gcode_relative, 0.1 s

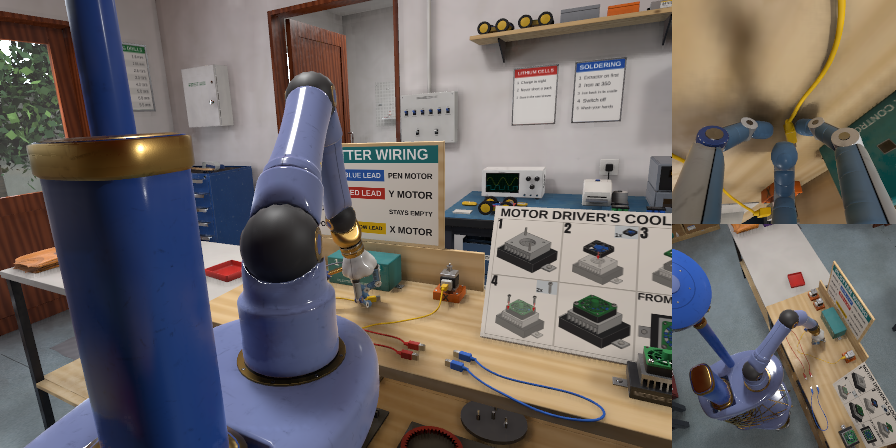R 560 120 15, 31 -13 -94, 95 10 30, 28, tips 0 -22 140, 20 12 147, 18 -10 95. Base. Camera -386 -362 485, 83 51 -24, 51 -86 -6

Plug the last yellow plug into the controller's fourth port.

G91 G1 X1.1 Y0.4 Z2.6 A-2.3 B-1.6 C1.8 S27.5
